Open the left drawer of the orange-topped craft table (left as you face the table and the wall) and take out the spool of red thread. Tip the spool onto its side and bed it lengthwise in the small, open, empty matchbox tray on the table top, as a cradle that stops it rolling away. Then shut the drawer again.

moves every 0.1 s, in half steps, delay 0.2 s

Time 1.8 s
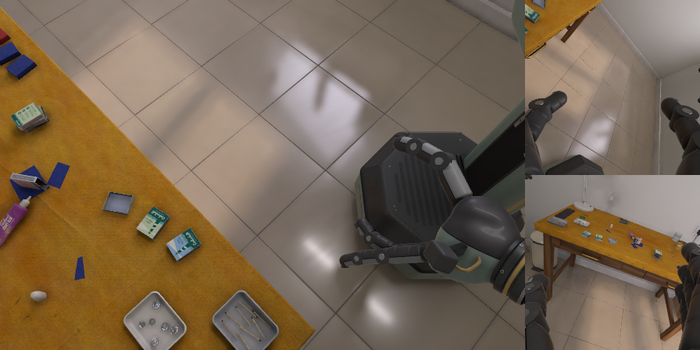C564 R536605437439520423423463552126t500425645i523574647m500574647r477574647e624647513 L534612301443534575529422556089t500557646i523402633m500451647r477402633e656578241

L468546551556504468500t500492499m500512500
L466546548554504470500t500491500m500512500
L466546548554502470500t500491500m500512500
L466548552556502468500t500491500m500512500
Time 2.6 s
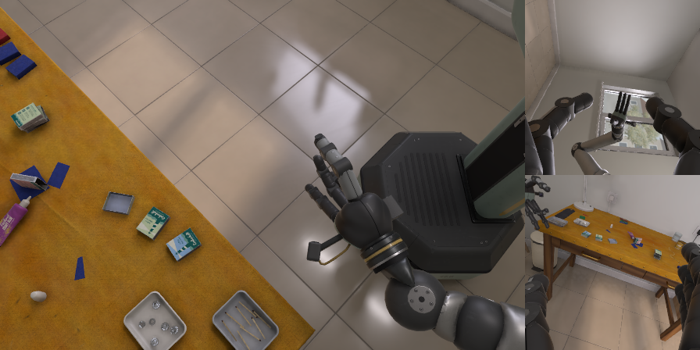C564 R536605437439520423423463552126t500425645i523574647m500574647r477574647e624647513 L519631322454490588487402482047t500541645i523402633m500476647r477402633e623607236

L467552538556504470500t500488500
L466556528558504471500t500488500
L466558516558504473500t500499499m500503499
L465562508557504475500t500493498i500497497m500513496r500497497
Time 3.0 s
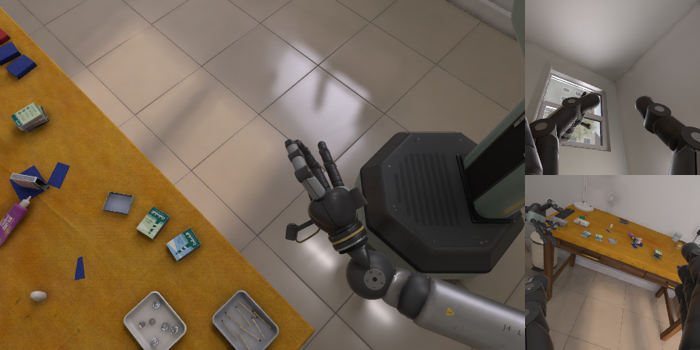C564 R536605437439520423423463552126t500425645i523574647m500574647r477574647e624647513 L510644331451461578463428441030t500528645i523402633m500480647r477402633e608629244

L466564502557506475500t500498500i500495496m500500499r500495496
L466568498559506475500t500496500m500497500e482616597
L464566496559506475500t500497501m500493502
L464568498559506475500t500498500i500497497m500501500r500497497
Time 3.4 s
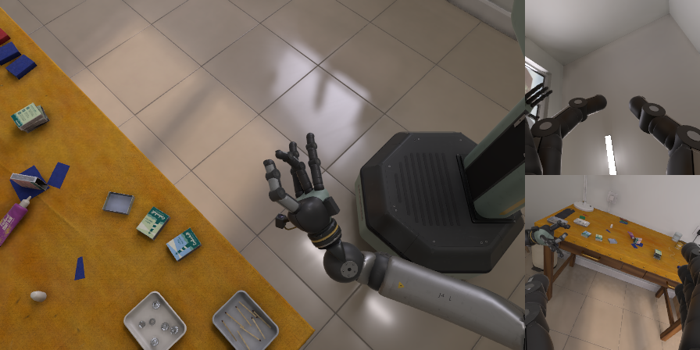C564 R536605437439520423423463552126t500425645i523574647m500574647r477574647e624647513 L502658331445442560449467421025t500525645i523400631m500482646r477400631e603654262

L464566498559506475500t500492498i500501500m500513496r500501500
L464566498559506475500t500499500i500499499m500499500r500499499
L464568498560506473500t500499500m500496501
L466564496558504473500t500501501i500497498r500497498
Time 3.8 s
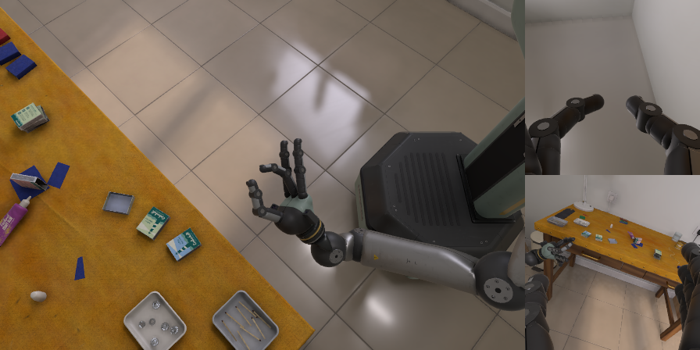C564 R536605437439520423423463552126t500425645i523574647m500574647r477574647e624647513 L494673330435432535442514420017t500521644i523402633m500486645r477402633e603674289

L466564496558506473500i500496496r500496496
L464562496557506475500
L464564498559506475500
L464566500560506473500
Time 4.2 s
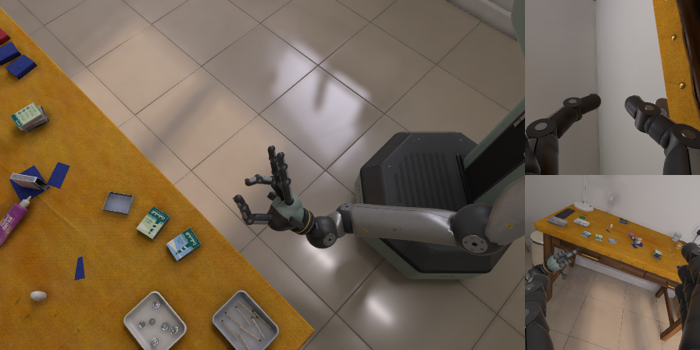C564 R536605437439520423423463552126t500425645i523574647m500574647r477574647e624647513 L486687329423437510445557438024t500522645i523398630m500480646r477398630e602681313

L464564498558506473500
L466562496557506475500
L468556496553506476500
L474546497545504479500
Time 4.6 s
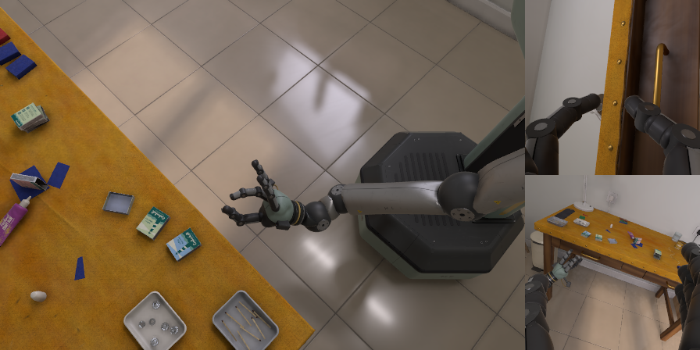C564 R536605437439519423423463552126t500425645i523574647m500574647r477574647e624647513 L478702328412453490457586473024t500522645i523397629m500480646r477397629e599680327

L480534498532504484500
L488522499521502490500
L494510499511500495500
hold
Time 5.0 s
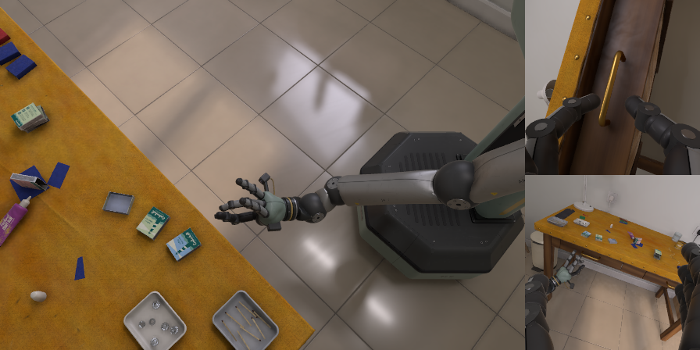C564 R536605437439519423423463552126t500425645i523574647m500574647r477574647e624647513 L474708328408464484465593492024t500522645i523397629m500480646r477397629e598679331

hold
hold
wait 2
L502496496
hold
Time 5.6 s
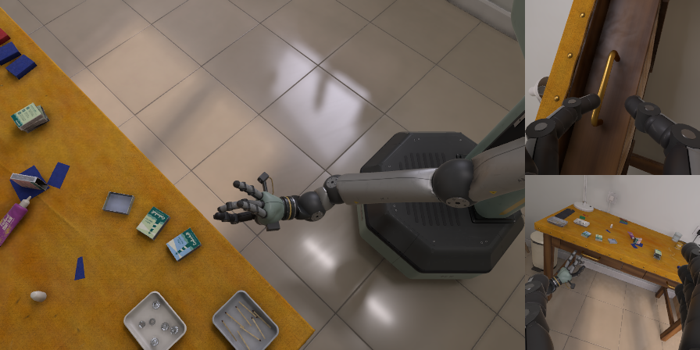C564 R536605437439519423423463552126t500425645i523574647m500574647r477574647e624647513 L474709328408465483466594493024t500522645i523397629m500480646r477397629e598679331

hold
hold
L494492497
L487486494t500496499i500502502m500505499r500502502
L473478493t500499500i500500501m500501500r500500501
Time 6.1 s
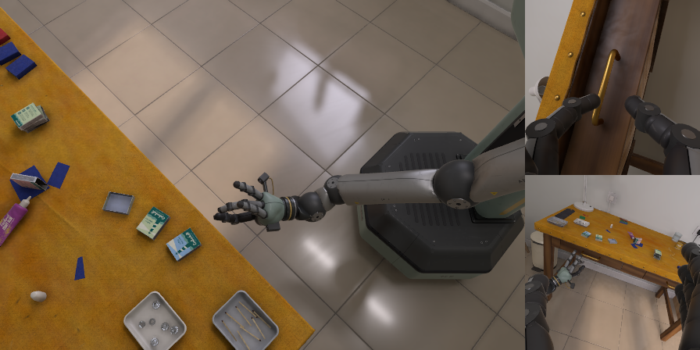C564 R536605437439519423423463552126t500425645i523574647m500574647r477574647e624647513 L474709328408465483466594493024t500522645i523397629m500480646r477397629e598679331

L463472491t500497499i500501501m500504499r500501501
L459470489t500501501i500499500m500498501r500499500
L465478490
L471482492i500498498m500498501r500498498
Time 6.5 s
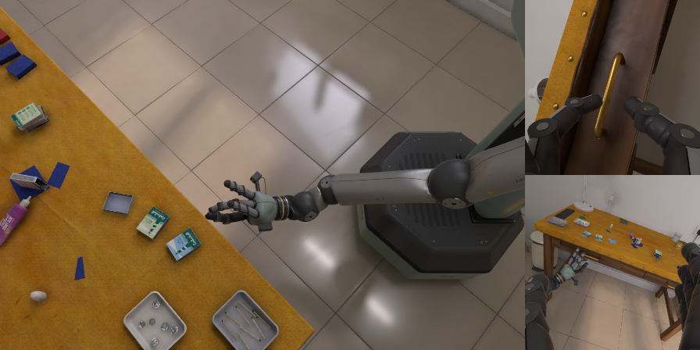C564 R536605437439519423423463552126t500425645i523574647m500574647r477574647e624647513 L467704326408465483466594493019t500520644i523398630m500483646r477398630e593676330

L474488495
L482492496
L490492499
hold
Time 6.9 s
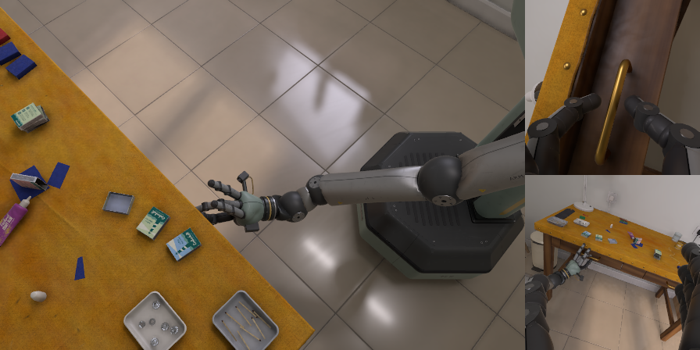C564 R536605437439519423423463552126t500425645i523574647m500574647r477574647e624647513 L460701325408465483466594493022t500521645i523397629m500481647r477397629e587673331

L500496498
hold
Lt500495499m500504500
Lt500494499m500505500
Lt500494500m500505500
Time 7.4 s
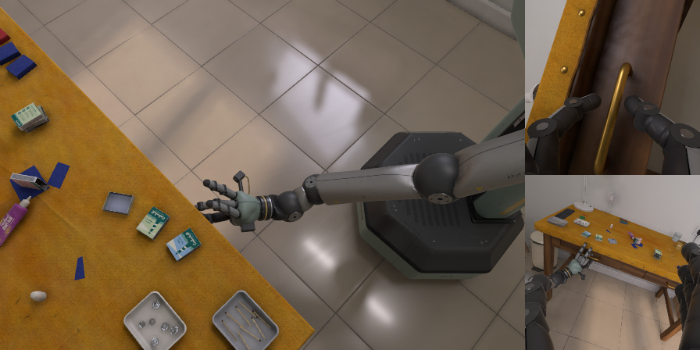C564 R536605437439519423423463552126t500425645i523574647m500574647r477574647e624647513 L459700325408465483466594493020t500520645i523397629m500482647r477397629e586672331

Lt500495500m500505500
Lt500499500m500505500
Lt500501500m500505500
Lm500506500
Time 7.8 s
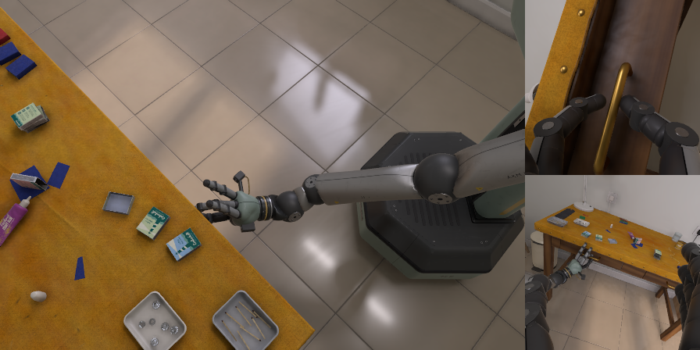C564 R536605437439519423423463552126t500425645i523574647m500574647r477574647e624647513 L459700325408466483466594493011t500516645i523397629m500487647r477397629e586672331

Lm500506500
Lm500506500
Lt500493497i500502501m500508496r500502501
Lt500487495i500506505m500516491r500506505
Lt500482492i500506505m500522486r500506505
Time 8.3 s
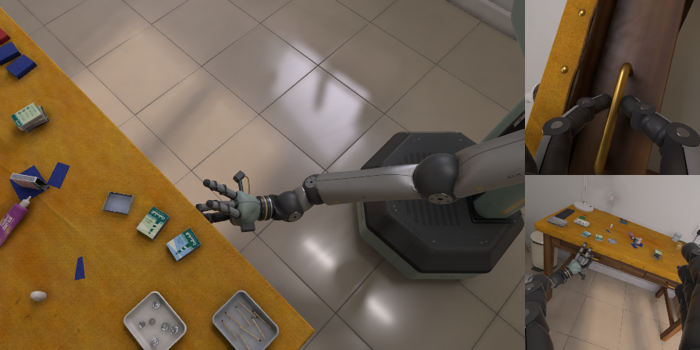C564 R536605437439519423423463552126t500425645i523574647m500574647r477574647e624647513 L459700325408465483466594493006t500517645i523399630m500493647r477399630e586672331

Li500506505r500506505
Lt500484493i500506505m500522487r500506505
Li500507505r500507505
Li500507504r500507504
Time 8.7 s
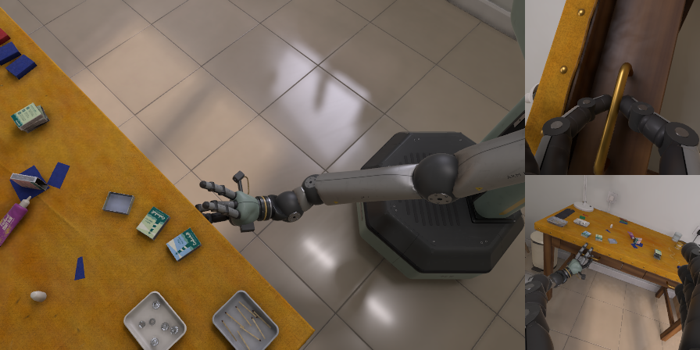C564 R536605437439519423423463552126t500425645i523574647m500574647r477574647e624647513 L459700325408465483466594493004t500515644i523405635m500494646r477405635e586672331

Li500507504r500507504
L508498503502502500500i500507504r500507504
L513498508i500507504r500507504
L522498519500502500500
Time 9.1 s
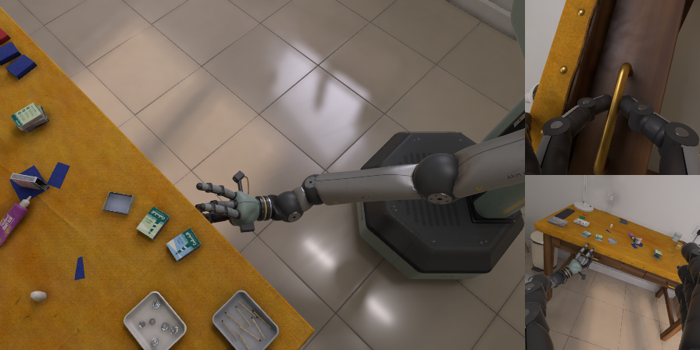C564 R536605437439519423423463552126t500425645i523574647m500574647r477574647e624647513 L459700325408466483466594494004t500515644i523413640m500494646r477413640e587673330

L533496530500504500500i500507503r500507503
L545496546500506500500
L557494559500508500500
L564492568502508502500
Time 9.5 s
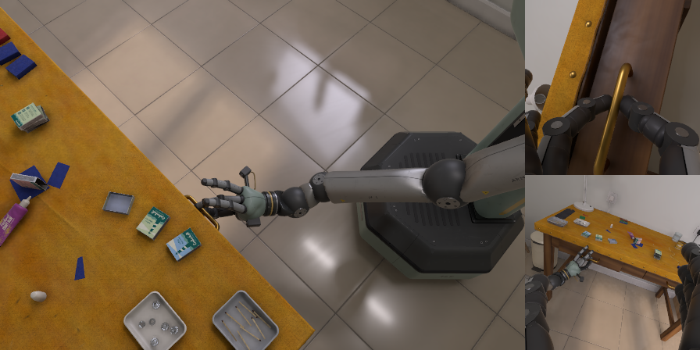C564 R536605437439519423423463552126t500425645i523574647m500574647r477574647e624647513 L465700331407466485467594494004t500515644i523420644m500494646r477420644e595678329

L570492575502510502500
L571490577500510502500e557520497
L571490577500510502500
L569490577502510502500
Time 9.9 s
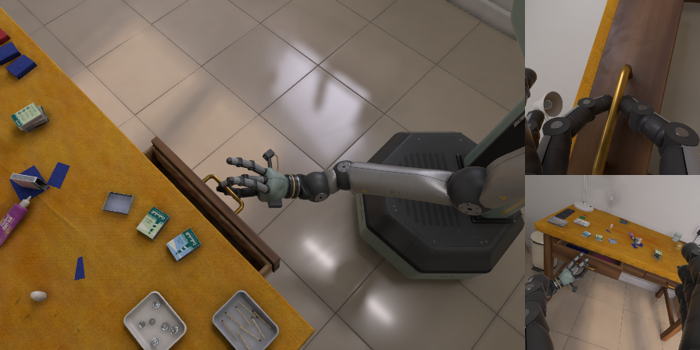C564 R536605437439519423423463552126t500425645i523574647m500574647r477574647e624647513 L479700345406467491467594496003t500515644i523421644m500494646r477421644e610684328

L567490577502512502500
L567490577502512504500
L567490577502510504500
L570496573500510502500i500501501m500515492r500501501
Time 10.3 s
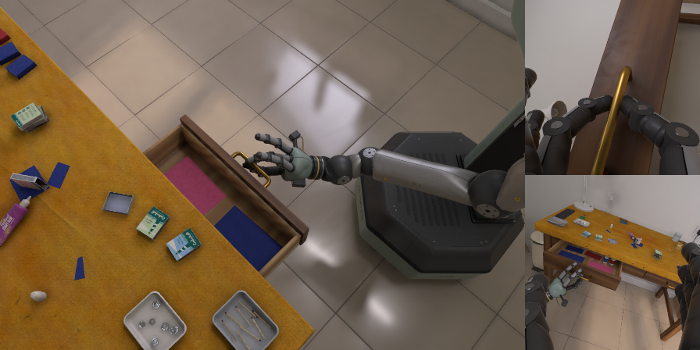C564 R536605437439519423423463552126t500425645i523574647m500574647r477574647e624647513 L496699363406466498466594499000t500512643i523421644m500500643r477421644e621686328

L570496569500510500500t500488495m500513493
R502498496 L563496562502508500500t500503502i500476485m500494504r500476485
L551496548502506502500t500501501m500497502
L536496535500506502500t500495498i500483489m500506497r500483489
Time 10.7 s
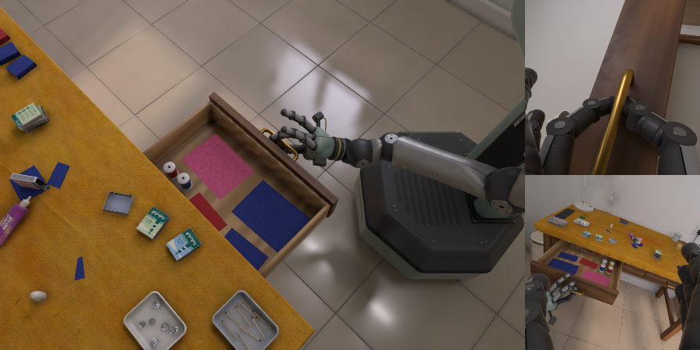C564 R536605437439519423423463552126t500425645i523574647m500574647r477574647e624647513 L508699375406466503467594501000t500513644i523418643m500499644r477418643e630687331

L523498525t500487494i500502501m500516491r500502501
L514498514t500485493i500506505m500519489r500506505
Lt500485493i500506505r500506505
Li500507504r500507504
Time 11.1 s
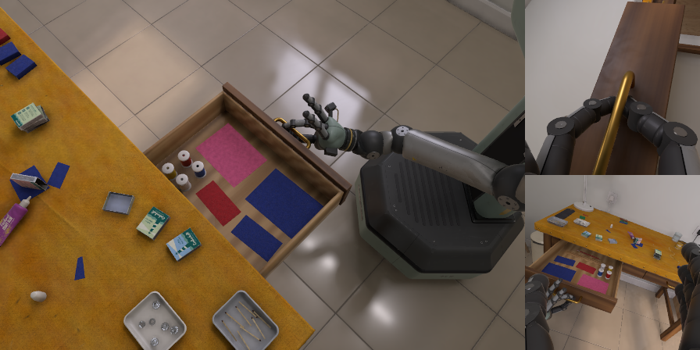C564 R536605437439519423423463552126t500425645i523574647m500574647r477574647e624647513 L513699381406466506466594502000t500513644i523405635m500501643r477405635e633687332

Lt500502501i500492493m500495504r500492493
Lt500496499i500491493m500501500r500491493
Lt500498499i500491493m500499500r500491493
Lt500503499i500496497m500491500r500496497
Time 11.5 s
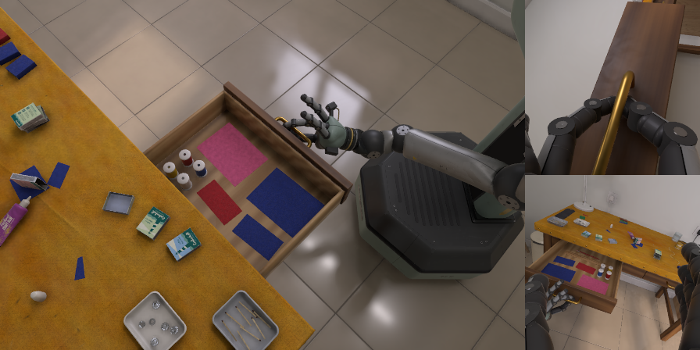C564 R536605437439519423423463552126t500425645i523574647m500574647r477574647e624647513 L514699381406466506466594502000t500515645i523402633m500499645r477402633e633687332

Lt500510500i500498498m500479502r500498498
Lt500512500m500477502
Lt500512500
Lt500507500
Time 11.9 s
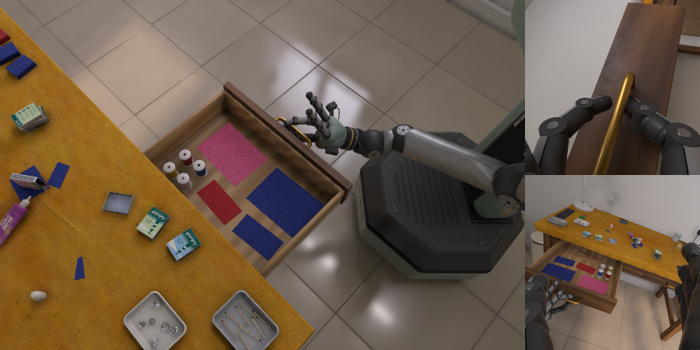C564 R536605437439519423423463552126t500425645i523574647m500574647r477574647e624647513 L514699381406466506466594502019t500521645i523398630m500484646r477398630e633687332

Lt500503500m500496500
hold
L502498498
hold
L504498500
L506498503
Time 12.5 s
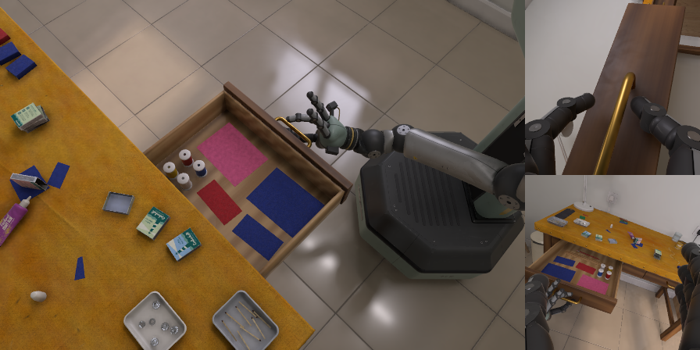C564 R536605437439519423423463552126t500425645i523574647m500574647r477574647e624647513 L514699381406466506466594502035t500527645i523397629m500475647r477397629e634687332

L513498508
L522494517
L529484524502502500500
L533470526504502498500
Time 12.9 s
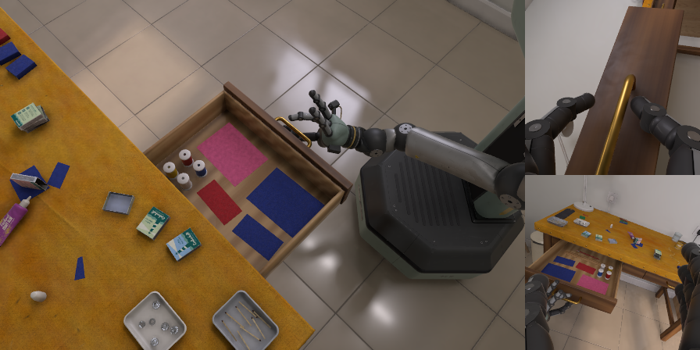C564 R536605437439519423423463552126t500425645i523574647m500574647r477574647e624647513 L517699383406466506466594502035t500527645i523397629m500475647r477397629e635687333

L526458521511504495500
L508448513519510490500e513502477
L491446505530516483500
L474450495541522479500
